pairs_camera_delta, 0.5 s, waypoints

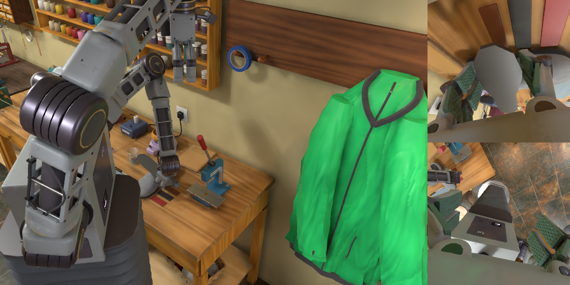R -75 -177 860, -2 82 57, 12 57 -81, 112. L -225 166 1613, -20 33 92, -62 69 -38, 73. Camera 2002, 2 -82 -57

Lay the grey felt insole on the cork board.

R: position x=+0 y=+0 z=+0 rotation rx=+0.1 ry=+0.0 rz=+0.0 | L: position x=+1 y=-17 z=-10 rotation rx=-0.4 ry=+0.8 rz=+0.1 grip=-12
